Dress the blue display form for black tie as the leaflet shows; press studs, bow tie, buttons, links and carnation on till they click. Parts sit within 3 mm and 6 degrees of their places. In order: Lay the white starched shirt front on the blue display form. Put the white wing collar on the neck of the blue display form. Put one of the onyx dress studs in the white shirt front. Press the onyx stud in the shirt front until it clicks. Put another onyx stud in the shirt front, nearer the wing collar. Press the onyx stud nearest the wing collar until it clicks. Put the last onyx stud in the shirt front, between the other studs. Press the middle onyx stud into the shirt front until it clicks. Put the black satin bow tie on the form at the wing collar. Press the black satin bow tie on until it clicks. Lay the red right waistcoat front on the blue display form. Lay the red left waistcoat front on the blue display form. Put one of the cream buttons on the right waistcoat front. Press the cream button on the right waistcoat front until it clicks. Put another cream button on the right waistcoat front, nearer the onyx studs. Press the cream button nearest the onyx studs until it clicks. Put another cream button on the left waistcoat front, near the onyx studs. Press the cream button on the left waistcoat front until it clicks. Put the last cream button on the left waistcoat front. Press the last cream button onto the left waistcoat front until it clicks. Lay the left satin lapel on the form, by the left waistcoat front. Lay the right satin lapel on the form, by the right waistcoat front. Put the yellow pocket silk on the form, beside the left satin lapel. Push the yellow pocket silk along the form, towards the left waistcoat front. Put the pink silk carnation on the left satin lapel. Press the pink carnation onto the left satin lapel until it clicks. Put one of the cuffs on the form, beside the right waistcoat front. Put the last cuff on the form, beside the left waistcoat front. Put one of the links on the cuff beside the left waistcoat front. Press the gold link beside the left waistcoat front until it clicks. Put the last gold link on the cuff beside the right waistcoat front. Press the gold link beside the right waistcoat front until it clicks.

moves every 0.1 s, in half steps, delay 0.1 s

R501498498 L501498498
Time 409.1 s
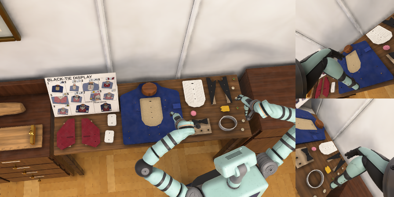C566 R643890412500600500461500592081t513490603i518589604m503590605e721874382 L553904393500600500539500408081t513510603i518411604m503410605e508883325

hold
Re500494500 Le499500502
R499498497e503488499 L499500497e498496499
Re504482495 Le499492497
Re505478493 Le499490497
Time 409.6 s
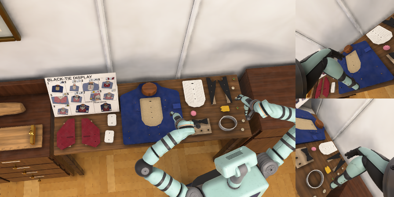C566 R643890413500600500461500592081t513490603i518589604m503590605e721873381 L553904394500600500539500408081t513510603i518411604m503410605e507882325

R501500498e507474494 Le499488497
Re507470494 Le500484496
Re508466492 Le500482496
Re505464493 Le500484496
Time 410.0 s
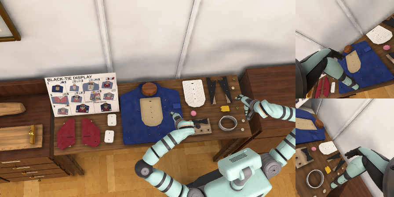C566 R643890412500600500461500592081t513490603i518589604m503590605e723867379 L553905393500600500539500408081t513510603i518411604m503410605e507879323

Re505462493 Le500482496
Re505464493 Le500482496
Re504466495 Le500482496
R501498498e502466496 L501498498e502484496
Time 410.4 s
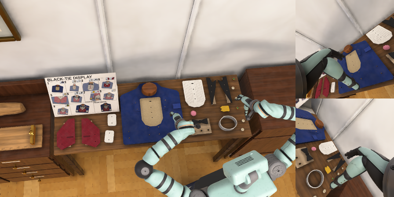C566 R643890412500600500461500592081t513490603i518589604m503590605e725859377 L553905393500600500539500408081t513510603i518411604m503410605e507874322

Re502466496 Le502484496
Re501470498 Le502486496
R500496496e500474500 L500496496e502488496
Re500478500 Le501490498
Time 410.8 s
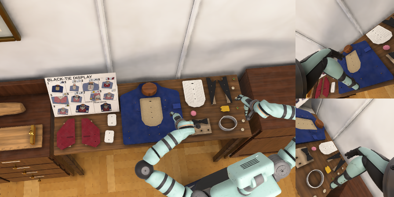C566 R643891412500600500461500592081t513490603i518589604m503590605e725851376 L553905393500600500539500408081t513510603i518411604m503410605e508870321

hold
R501496498e498490499 L501496498e502496501
hold
hold
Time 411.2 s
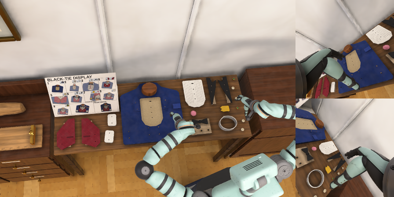C566 R643891412500600500461500592081t513490603i518589604m503590605e726848376 L553905393500600500539500408081t513510603i518411604m503410605e508868320

hold
hold
hold
hold
B503504497
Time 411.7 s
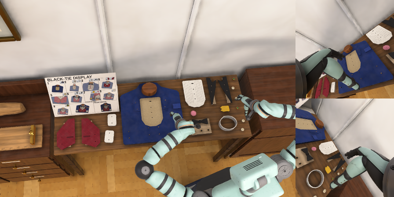C566 R643890412500600500461500592081t513490603i518589604m503590605e726848376 L553904393500600500539500408081t513510603i518411604m503410605e508868320

B509512490
B516521481
L487502501 B524530473
B531539466
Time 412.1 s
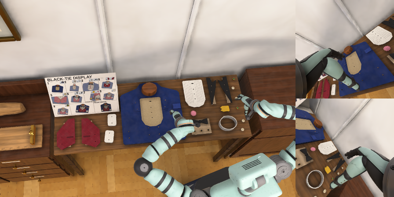C566 R642890413499600500464500593081t513490603i518589604m503590605e722847375 L552904397499600500536500407081t513510603i518411604m503410605e502868325

B535545461
B538547458
B539548457
B538547458
